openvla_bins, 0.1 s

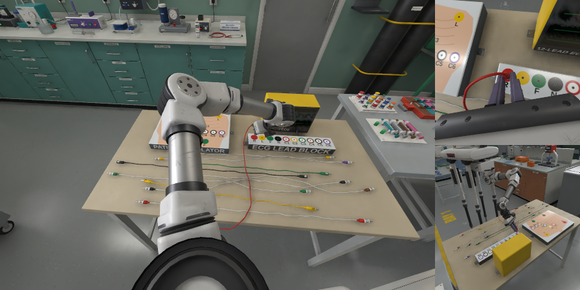R 186 -63 807, -16 16 97, 95 -24 19, 11. Base. Camera 1468, 0 -68 -74

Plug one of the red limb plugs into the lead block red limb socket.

127 128 129 128 128 128 1 128 128 128
